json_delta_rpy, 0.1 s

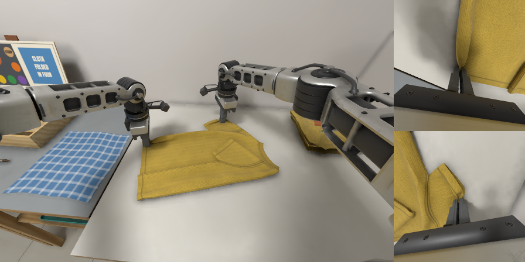R 606 -233 814, 0 0 -100, 100 0 0, 3. L 534 80 814, 0 1 -100, -100 0 0, 5. Base. Head -12 43. Camera 120 -17 1229, 72 -15 -68, -21 -98 0

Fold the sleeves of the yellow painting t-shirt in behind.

{"right": {"position": {"x": -0.5, "y": -0.2, "z": 4.0}, "rotation": {"roll": 0.0, "pitch": -0.2, "yaw": 0.0}, "grip": 0.00}, "left": {"position": {"x": 0.0, "y": 0.0, "z": 1.0}, "grip": 0.04}}
